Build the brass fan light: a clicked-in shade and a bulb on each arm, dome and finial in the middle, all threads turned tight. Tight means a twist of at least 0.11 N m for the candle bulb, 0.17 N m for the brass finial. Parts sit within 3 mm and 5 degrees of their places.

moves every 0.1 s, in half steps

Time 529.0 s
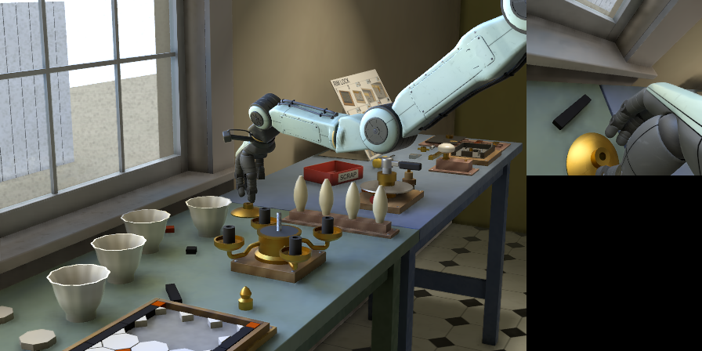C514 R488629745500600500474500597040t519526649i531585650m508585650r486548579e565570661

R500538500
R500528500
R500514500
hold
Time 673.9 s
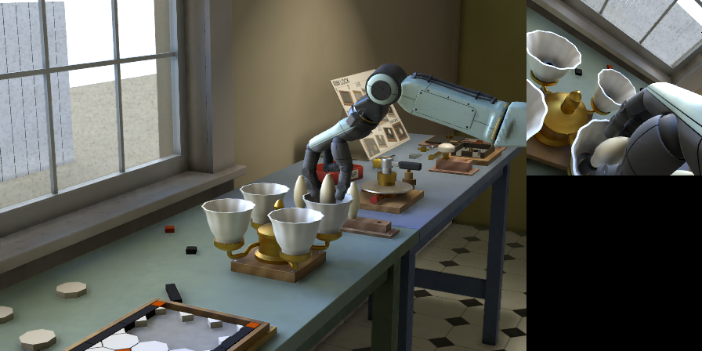C514 R533602652501600500421500561036t519529649i531584650m508583650r486548578e637559604

R499500502499448502500
R499500502499446502500r500500501
R501500503500444500500
R502500501500444500500
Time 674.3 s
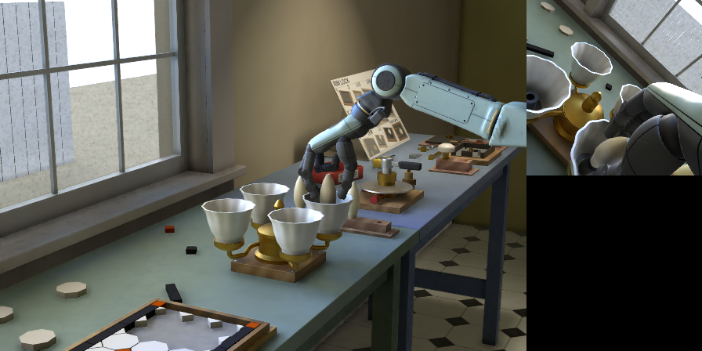C514 R533602652500600500403500524036t519529649i531584650m508583650r487548580e634559603

R500500500500442500500
R500500500500438500500
R499500502500430500500
R499500502498424499500
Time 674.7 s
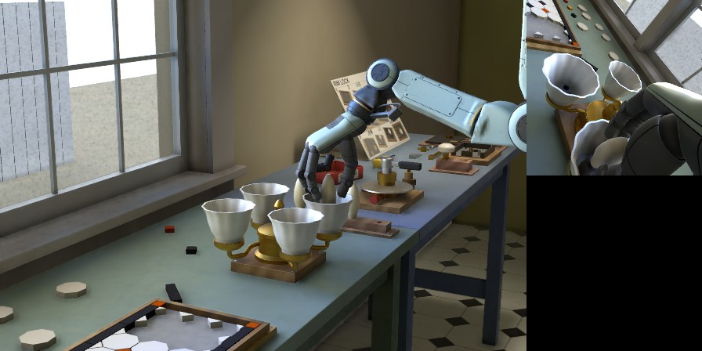C514 R533602652499600501403499476036t519529649i531584650m508583650r487548580e625560608

R499500502499418497500
R499500502499412497500
R499500502499406497500
R499500502499406497500
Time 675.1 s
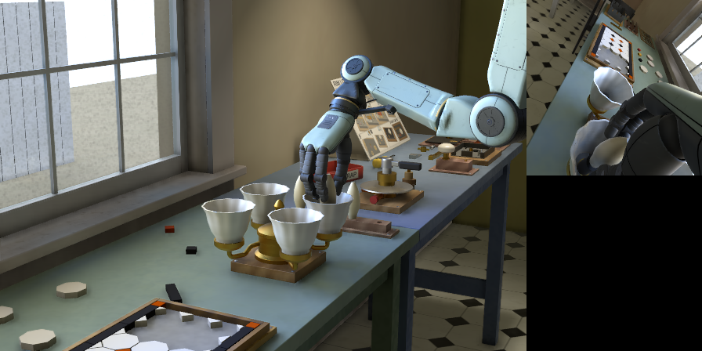C514 R533602653499600501438500421036t519529649i531584650m508583650r487548580e610559622

R500498500499438497500
R500498500499478497500
hold
hold
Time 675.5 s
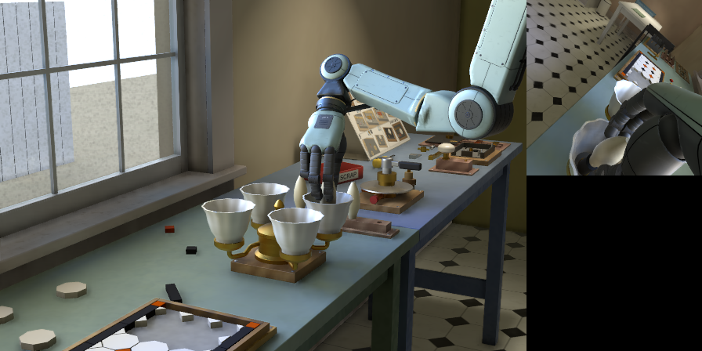C514 R533602653500600500462500408036t519529649i531584650m508583650r487548580e604557627

R501500498500500500500
Rt500501500i500497500m500499500
R500502500t500505500i500494500m500495500
R500502500500502500500i500494500
